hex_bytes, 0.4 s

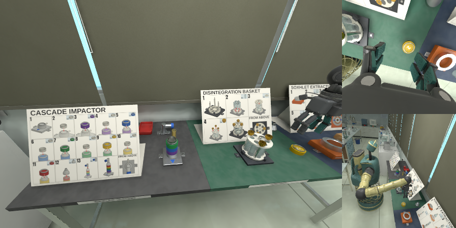R 615 318 413, -1 100 0, 100 1 9, 74. Base. Camera 472, 0 51 86, 100 0 0

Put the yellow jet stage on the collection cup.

7E89CCBA680080080056E800800800
